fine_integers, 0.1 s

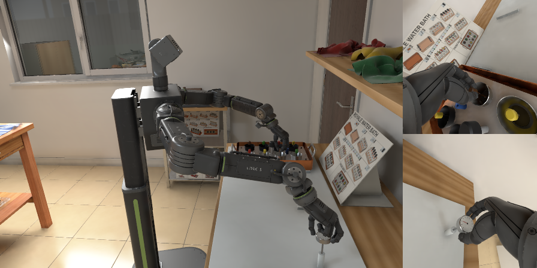R 466 -650 126, 0 0 -100, 75 -66 0, 41, tips 13 13 104, 19 67 106, 5 66 105, -8 33 55, -18 33 50. L 606 11 97, 1 1 -100, -69 72 0, 6, tips 13 -29 104, 20 -46 105, 5 -49 106, -9 -36 47, -18 -35 43. Base. Camera 61 -1298 709, 11 93 -35, 99 -14 -6
46589,-65009,12631,28633,12905,11,4092,1260,1290,10441,1949,6678,10557,525,6605,10529,-815,3338,5518,-1766,3262,5007,60604,1134,9692,-11697,29022,132,626,1290,-2851,10449,2023,-4591,10544,542,-4884,10559,-891,-3610,4716,-1838,-3542,4304,0,0,0

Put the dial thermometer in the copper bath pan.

46520,-64987,12412,28626,12908,24,3272,1260,1690,10441,1949,6178,10557,525,6105,10529,-819,3341,5514,-1746,3261,5023,60586,1165,8989,-11697,29001,117,811,1296,-2803,10458,2023,-4690,10544,542,-5084,10559,-908,-3626,4698,-1804,-3543,4295,-1,-1,2
